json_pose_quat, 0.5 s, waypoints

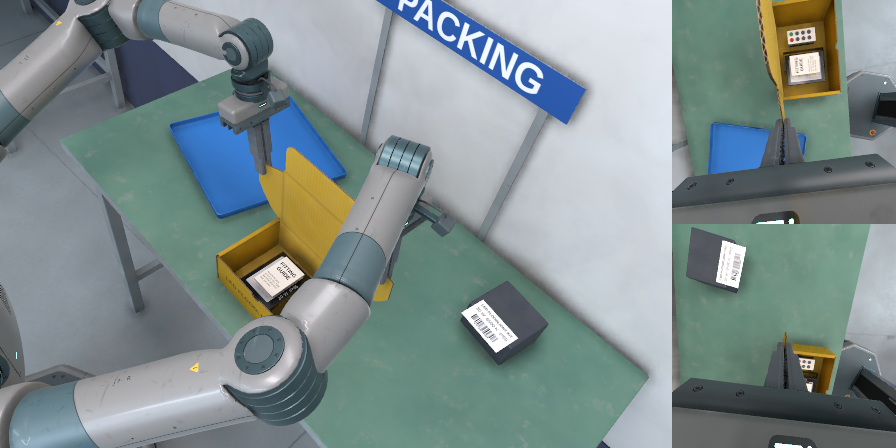R 727 -206 1006, 4 -6 -100, -97 -26 -2, 3. L 634 114 1002, 7 -16 -98, -95 -31 -2, 3. Base. Camera 308 -636 1827, 37 52 -77, 89 -45 12
{"right": {"position": [0.727, -0.206, 1.006], "rotation": [0.013, 0.791, -0.610, 0.036], "gripper": 0.003}, "left": {"position": [0.634, 0.114, 1.002], "rotation": [0.043, 0.805, -0.587, 0.078], "gripper": 0.003}, "base": [0.000, 0.000, 0.000]}

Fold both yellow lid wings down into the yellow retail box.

{"right": {"position": [0.700, -0.205, 1.002], "rotation": [0.022, 0.583, -0.812, 0.023], "gripper": 0.006}, "left": {"position": [0.606, 0.094, 1.000], "rotation": [0.023, 0.938, -0.333, 0.090], "gripper": 0.006}}
